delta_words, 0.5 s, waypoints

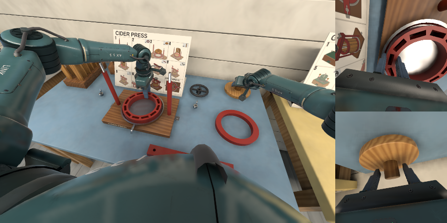R 417 455 565, 18 72 67, -97 0 26, 62. L -106 440 479, -1 100 -3, -24 -3 -97, 25. Base. Head 14 51. Camera 1215, 0 77 63, 100 0 0

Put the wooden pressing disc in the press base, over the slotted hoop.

R right 0 close 61 L up 1 near 1 tipnear 1 close 24 E500500
